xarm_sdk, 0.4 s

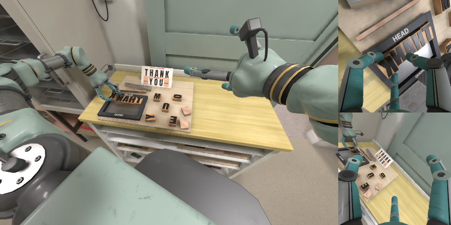R 413 81 379, 60 74 -29, 78 -63 0, 142, tips 0 -82 147, 71 41 147, -71 41 147. L 394 580 67, 17 -38 -91, 34 -84 42, 57, tips 0 36 147, 32 -18 146, -33 -19 147. Base. Camera 91 41 546, 55 32 -77, 50 -87 0
right.set_servo_cartesian([412.8, 81.3, 379.4, 179.9, -73.0, 50.9])
right.set_gripper_position(850)
right.move_thumb(0.0, -81.8, 146.7)
right.move_index(70.7, 40.8, 146.7)
right.move_middle(-70.7, 40.8, 146.7)
left.set_servo_cartesian([394.3, 580.3, 66.8, 155.3, -0.7, 22.6])
left.set_gripper_position(343)
left.move_thumb(0.0, 36.1, 146.9)
left.move_index(31.6, -17.9, 146.2)
left.move_middle(-32.6, -18.7, 146.9)
base.move(0.0, 0.0, 0.0)

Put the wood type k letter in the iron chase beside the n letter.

right.set_servo_cartesian([413.1, 81.3, 379.1, 180.0, -72.9, 50.9])
left.set_servo_cartesian([393.1, 579.3, 56.7, 155.1, -2.8, 22.5])
left.set_gripper_position(256)
left.move_thumb(0.0, 36.3, 147.0)
left.move_index(20.6, -16.9, 143.8)
left.move_middle(-20.2, -17.2, 144.4)
base.move(0.0, -0.2, 0.0)
